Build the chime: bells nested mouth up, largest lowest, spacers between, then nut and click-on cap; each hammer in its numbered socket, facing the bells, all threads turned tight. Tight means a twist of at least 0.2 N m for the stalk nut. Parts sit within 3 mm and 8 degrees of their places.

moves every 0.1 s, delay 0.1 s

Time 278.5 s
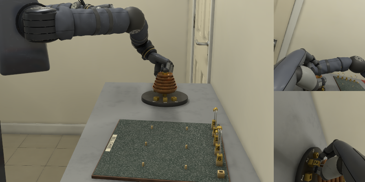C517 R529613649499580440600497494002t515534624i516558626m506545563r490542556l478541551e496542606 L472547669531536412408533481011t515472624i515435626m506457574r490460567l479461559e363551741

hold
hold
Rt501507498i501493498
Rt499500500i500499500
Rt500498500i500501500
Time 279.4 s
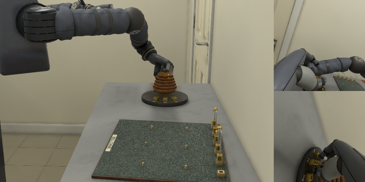C517 R529614649499580440600497495007t515531624i516561626m506545563r490542556l478541551e496542606 L472547669531536412408533481011t515472624i515435626m506457574r490460567l479461559e363551741

Rm500499505r500499504l500499503
Rm500499504
Rm500499507r500499506l501499505
R500497505m500500505
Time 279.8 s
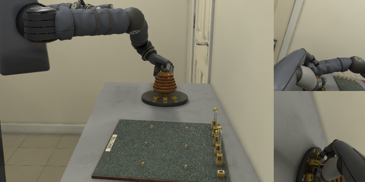C517 R529614649499580440600497495009t515530624i515564626m506544566r490541559l478540554e496542606 L472547669531536412408533481011t515472624i515435626m506457574r490460567l479461559e363551741

R500491513m500501504r500500504l500500503e494503509
R500480518m500500502r500500502l500500502e493504511
R501467518m500500502r500500502l500500502e495503507
R501456516m500500502e496497504
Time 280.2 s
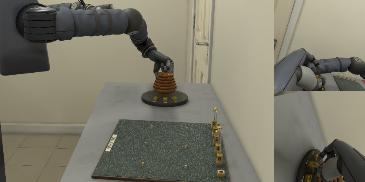C517 R529610654499580440600497495009t515530624i515564626m507544572r490540565l478540558e494543609 L472547669531536412408533481011t515472624i515435626m506457574r490460567l479461559e363551741

R501451511e499490502
R502454495503500499500e510481487
R503468472506500499500e523472461
R505482453508500499500e528466443
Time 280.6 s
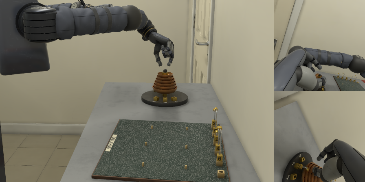C517 R529591657499581441600497495009t515530624i515564626m507544574r490540566l478539559e494540608 L471547669531535412408533481011t515472624i515435626m506457574r490460567l479461559e363551741

R504494443508501500500e525476436
R504498441509501500500e521487433
R503501442509501500500e515493432
R503501443508501500500e509497431
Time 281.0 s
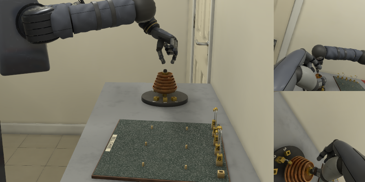C517 R531586636500587451600496494009t515530624i515564626m507544574r490540566l478539559e506529582 L472547669531536412408533481011t515472624i515435626m506457574r490460567l479461559e363551741

R503500443508501500500e503500432
R503499443508501500500e497500431
R503500443508501500500
R503500443508500500500
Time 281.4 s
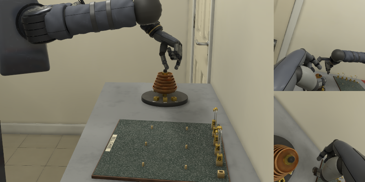C517 R533586613501593463600496492009t515530624i515564626m507544574r490540566l478539559e508528552 L472547669531536412408533481011t515472624i515435626m506457574r490460567l479461559e363551741

R503499444509500500500
R503499444509501500500
R503500443508501500500
R503500443508501499500e459510439
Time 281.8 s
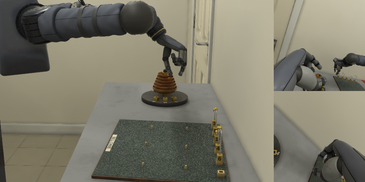C517 R535586589501597476600497492009t515530624i515564626m507544574r490540566l478539559e499532523 L472547669531536412408533481011t515472624i515435626m506457574r490460567l479461559e363551741

R504500443508501499500
R503500443509500500500
R503500443509500500500
R503500443508501499500
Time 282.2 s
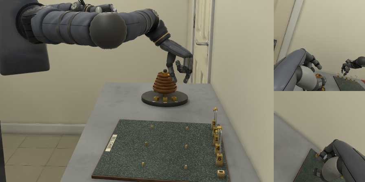C517 R537586565501599488600498491009t515530624i515564626m507544574r490540566l478539559e480538498 L472547669531536412408533481011t515472624i515435626m506457574r490460567l479461559e363551741

R504500443508501499500
R504500444509501499500e449517477
R503500444509501499500e453518483
R503500443508500499500
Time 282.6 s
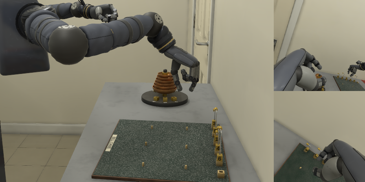C517 R539586542502600501599498489009t515530624i515564626m507544574r490540566l478539559e458544485 L472547669531536412408533481011t515472624i515435626m506457574r490460567l479461559e363551741

R503500443508500500500
R503502443508501500500
R504504444509501499500e477511497
R504507444509500499500e484512499
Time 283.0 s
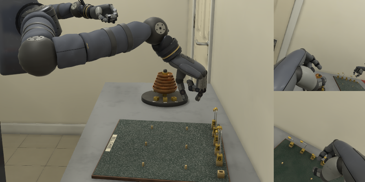C517 R540586518502599514599499489009t515530624i515564626m507544574r490540566l478539559e442549480 L472547669531536412408533481011t515472624i515435626m506457574r490460567l479461559e363551741

R503511445508500499500e489511500
R503517447507501499500
R504522449507501499500
R510526456507500500500
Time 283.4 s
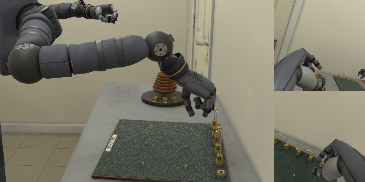C517 R542591495504596526599500488009t515530624i515564626m507544574r490540566l478539559e437554480 L472547669531536412408533481011t515472624i515435626m506457574r490460567l479461559e363551741

R521528467505500500500
R527524481503500500500
R527516493
R519508500
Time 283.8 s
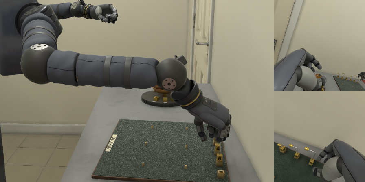C517 R550602481503594535599501488009t515530624i515564626m507544574r490540566l478539559e446554482 L472547669531536412408533480011t515472624i515435626m506457574r490460567l479461559e363551741

R508502501
R501500500499501499500
hold
hold
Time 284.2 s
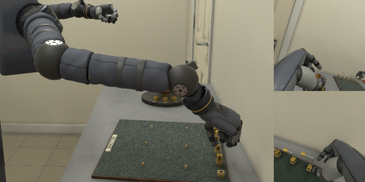C517 R555604481504594534599500487009t515530624i515564626m507544574r490540566l478539559e452552483 L472547669531536412408533481011t515472624i515435626m506457574r490460567l479461559e363551741

R500508503
R500515506e499506501
R500519508
R501520507
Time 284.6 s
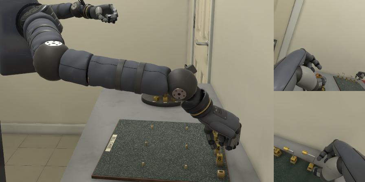C517 R555607482504594534599500487009t515530624i515564626m507544574r490540566l478539559e451553483 L472547669531536412408533481011t515472624i515435626m506457574r490460567l479461559e363551741

R500517506
R500512505
R500506503
hold
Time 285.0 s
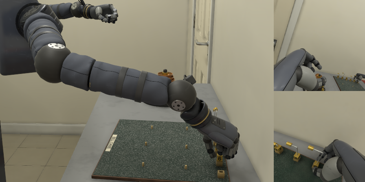C517 R555614485505594534599500487009t515530624i515564626m507544574r490540566l478539559e452554483 L472547669531536412408533481011t515472624i515435626m506457574r490460567l479461559e363551741

hold
Rt500504500i501494500
Rt500505500i501493500
Rt500505500i501492499
Rt500505500i500497499
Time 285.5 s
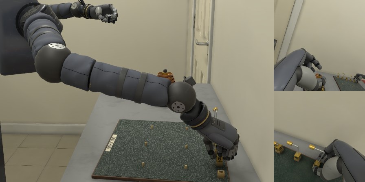C517 R555615485505594534599500487004t515533624i516560626m507544574r490540566l478539559e452554483 L472547669531536412408533481011t515472624i515435626m506457574r490460567l479461559e363551741

Rt500505499i501493498
Rt501510497i502488496m500500497r500500497l501500498
Rt501514495i503483494
Rm500500497r500500497l501500497
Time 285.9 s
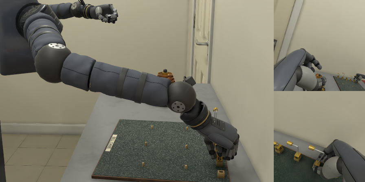C517 R555615485505594534599500487002t515534625i516559626m507544573r490540565l479539559e452554483 L472547669531536412408533481011t515472624i515435626m506457574r490460567l479461559e363551741

Rm500500497r500500497
Rm500500497l500500498
Rm500500497r499500497l500500498
R500499500
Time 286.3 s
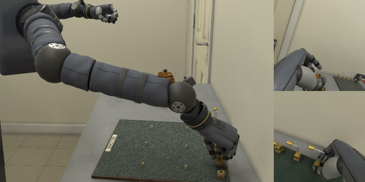C517 R555615485505594534599500487002t515534624i516558626m507544569r491540561l479540556e452554483 L472547669531536412408533481011t515472624i515435626m506457574r490460567l479461559e363551741

R500494500m500500497r500500497l500501498
R499488500
R493484501t502514495m500500497r500501498l500501498
R485482503
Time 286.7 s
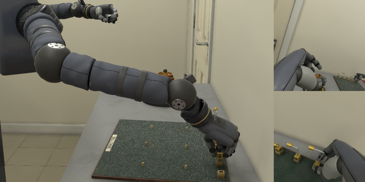C517 R555613485505594534599500487002t515534624i516558626m507544565r490540558l479540553e452554483 L472547669531536412408533481011t515472624i515435626m506457574r490460567l479461559e363551741

R476479510
R471478520501501500500m500501499r500501499l500501499
R478484534500502500500
R490491547500503501500e489498498
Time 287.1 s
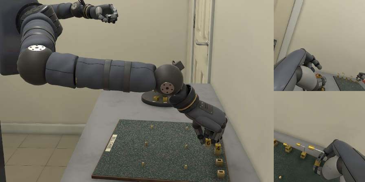C517 R546604489505594534599500486002t515534624i516558626m507544564r490541557l478541552e440555481 L472547669531536412408533481011t515472624i515435626m506457574r490460567l479461559e363551741

R498496555501503501500r499501499
R500498555501504500500
R499498554500504500500
R499497554501503500500e515497502
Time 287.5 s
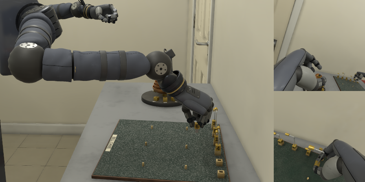C517 R543602510506594533598500481002t515534624i516558626m507545563r490542556l478542551e438552480 L472547669531536412408533481011t515472624i515435626m506457574r490460567l479461559e363551741

R499497555501503500500
R500497555501503500500
R499498554500504500500
R499497554500504500500
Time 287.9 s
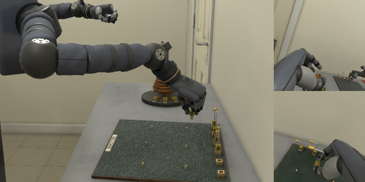C517 R542601534508594533597500477002t515534624i516558626m507545563r490542556l478542551e446550481 L472547669531536412408533481011t515472624i515435626m506457574r490460567l479461559e363551741

R499497554501504500500
R499497554501503501500
R499497554500503501500
R499497555500504500500
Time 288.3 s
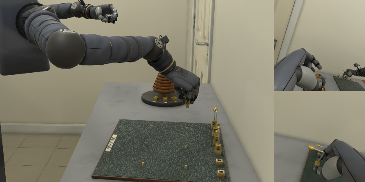C517 R542600557509594533596500472002t515534624i516558626m507545563r490542556l478542551e461545486 L472547669531536412408533481011t515472624i515435626m506457574r490460567l479461559e363551741

R499498555500504500500
R499497554500503500500e547482537
R499497554501503500500e545480542
R498497553501504500500
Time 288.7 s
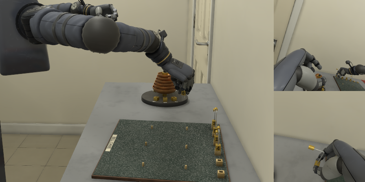C517 R541599580511594532594500467002t515534624i516558626m507545563r490542556l478542551e481538499 L472547669531536412408533480011t515472624i515435626m506457574r490460567l479461559e363551741

R492498553500505500500
R484500550500506500500
R471503539500507500500e525493544
R459507526500508500500e519496538
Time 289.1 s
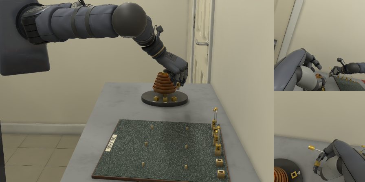C517 R537598602513594531592500460002t515534624i516558626m507545563r490542556l478542551e498532520 L472547669531536412408533480011t515472624i515435626m506457574r490460567l479461559e363551741

R451509511500508500500e513502527
R452511502501508500500e510505521
R471514507500506500500
R493516519500503500500
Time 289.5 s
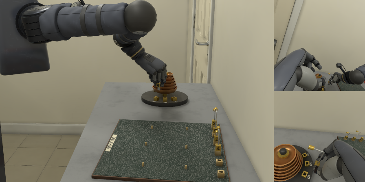C517 R519602608517594530586500450002t515534624i516558626m507545563r490542556l478542551e504532533 L472547669531536412408533481011t515472624i515435626m506457574r490460567l479461559e363551741

R506517521500502501500
R508514516
R505508508
hold
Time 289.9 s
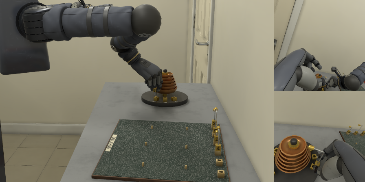C517 R518609616518594529584500446002t515534624i516558626m507545563r490542556l478542551e507536544 L472547669531536412408533480011t515472624i515435626m506457574r490460567l479461559e363551741

Rt503514495i502486495r500501500
hold
hold
R500501499
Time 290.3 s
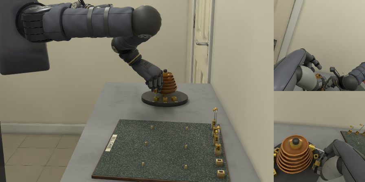C517 R519609616518594529584500447002t516534624i516558626m507545563r490543556l478542551e507536544 L472547669531536412408533481011t515472624i515435626m506457574r490460567l479461559e363551741

R500503498500501499500
R500505499
R500505500
R500503500
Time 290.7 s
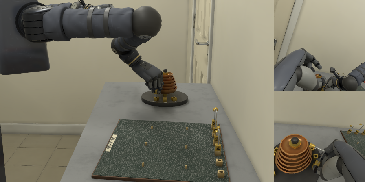C517 R519610616519594529584500446002t516534624i516558626m507545563r490543556l478542551e507537545 L472547669531536412408533481011t515472624i515435626m506457574r490460567l479461559e363551741

hold
hold
R500498500
R500495500t500513496
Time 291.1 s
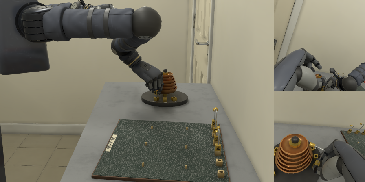C517 R519611616519594529584499446002t517534624i516558626m507545563r490543556l478542551e507537545 L472547669531536412408533481011t515472624i515435626m506457574r490460567l479461559e363551741

hold
hold
R500499500
hold
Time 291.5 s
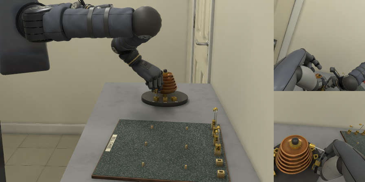C517 R519610616519594529584500446002t516534624i516558626m507545563r490543556l478542551e507537544 L472547669531536412408533481011t515472624i515435626m506457574r490460567l479461559e363551741

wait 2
R499500500500499499500
R499500500499499498500
R498500500499499497500
R499501500499498497500
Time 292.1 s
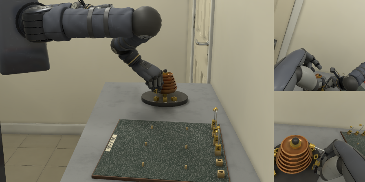C517 R519609616520594529585498447002t516534624i516558626m507545563r490543556l478542551e507537545 L472547669531536412408533481011t515472624i515435626m506457574r490460567l479461559e363551741

R499504500e500499505
R499506499
R500504499
R500503499499500500500
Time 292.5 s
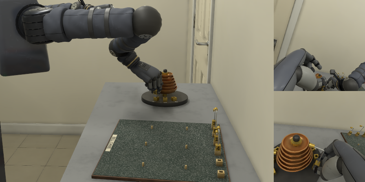C517 R518611616522593528585495448002t516534624i516558626m507545563r490543556l478542551e508537546 L472547669531536412408533481011t515472624i515435626m506457574r490460567l479461559e363551741

hold
hold
R500499500
R500496499
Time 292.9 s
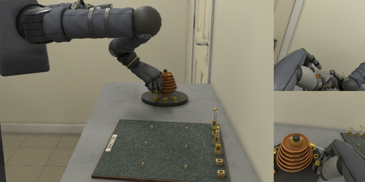C517 R518611616523593528585495448002t516534624i516558626m507545563r490543556l478542551e508537546 L471547669531536412408533481011t515472624i515435626m506457574r490460567l479461559e363551741

R500496499
hold
hold
hold
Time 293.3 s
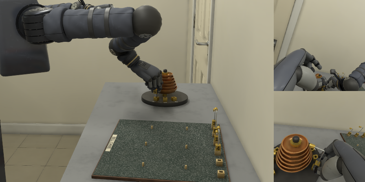C517 R518610616522594527585495448002t516534624i516558626m507545563r490543556l478542551e508536546 L472547669531536412408533481011t515472624i515435626m506457574r490460567l479461559e363551741

R501503500
R502506500
R501505500
hold
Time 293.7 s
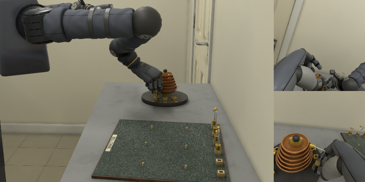C517 R519611616522593528585495448002t516534624i516558626m507545563r490543556l478542551e508537546 L472547669531536412408533481011t515472624i515435626m506457574r490460567l479461559e363551741

hold
hold
R500502500
R500504500e500509499
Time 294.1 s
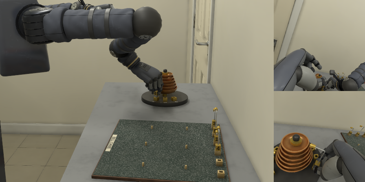C517 R519611616522593528585495448002t516534624i516558626m507545563r490543556l478542551e508537546 L472547669531536412408533481011t515472624i515435626m506457574r490460567l479461559e363551741

R500506500e500512498
R500505500e500509498
Re500505498
hold
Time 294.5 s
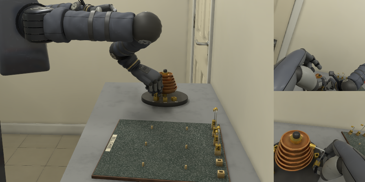C517 R519613616522594527585495448002t516534624i516558626m507545563r490543556l478542551e508541546 L472547669531536412408533480011t515472624i515435626m506457574r490460567l479461559e363551741

hold
hold
Rt500507498i501492498
Rt500501500i500499500
